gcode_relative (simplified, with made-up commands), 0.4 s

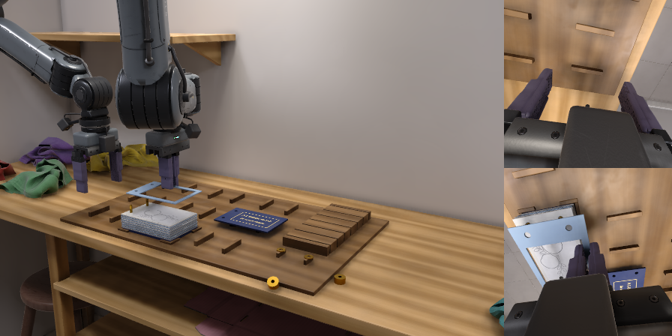R 209 97 100, 0 0 -100, 88 47 0, 8. L 80 215 90, 0 0 -100, -89 -46 0, 94. Base. Camera -214 -990 452, 49 83 -27, 86 -51 0

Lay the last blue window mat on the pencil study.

T1 G91 G1 X-14.3 Y-7.6 Z-12.2 A-1.1 B1.2 C-0.5 S0.0
